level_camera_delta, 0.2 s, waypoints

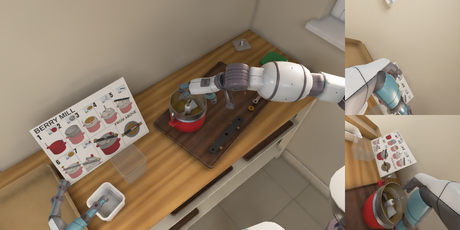R 89 946 745, -3 95 32, -97 -10 21, 119, tips 21 -13 152, 33 129 154, 9 129 155. L -282 801 278, 37 -8 93, 92 -12 -38, 119, tips 21 13 152, 30 -130 154, 6 -130 154. Base. Camera 1146, -2 82 57, 100 2 0

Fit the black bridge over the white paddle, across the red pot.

R509490494498504502483t500513502i500492501m500491500 L500500500 B500500500
